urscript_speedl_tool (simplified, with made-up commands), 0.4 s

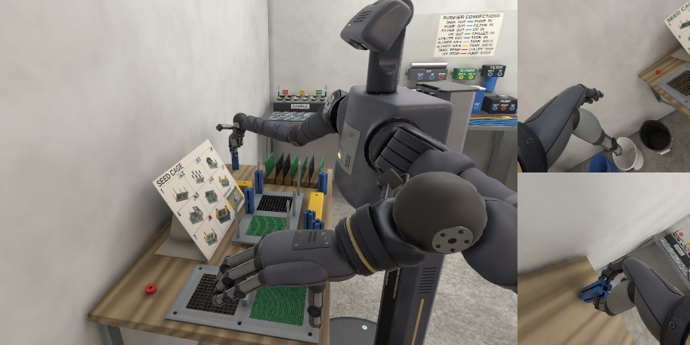R -145 558 1550, 0 100 0, -33 0 94, 32, tips 15 23 124, 23 70 125, 7 69 125, -10 40 66, -21 39 59. L 5 305 301, -29 95 8, 92 30 -23, 96, tips 15 12 123, 21 -106 124, 4 -106 125, -13 -107 122, -28 -104 102. Base. Camera 647, -1 40 92, 100 3 0

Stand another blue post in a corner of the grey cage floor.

right: speedl(in_tool([0.000, 0.000, 0.000, 0.00, 0.00, 0.00]), a=5)
right: rq_move(222)
right: set_thumb([-0.002, 0.000, 0.001])
right: set_index([0.000, -0.013, 0.000])
right: set_middle([0.000, 0.002, 0.001])
right: set_ring([0.000, 0.000, 0.000])
right: set_little([0.000, 0.000, 0.000])
left: speedl(in_tool([0.000, 0.000, 0.000, 0.00, 0.00, 0.00]), a=5)
left: rq_move(0)
left: set_thumb([0.000, 0.000, 0.000])
left: set_index([0.000, 0.000, 0.000])
left: set_middle([0.000, 0.000, 0.000])
left: set_ring([0.000, 0.000, 0.000])
left: set_little([0.000, 0.000, 0.000])
set_base([0.000, 0.000, 0.000])
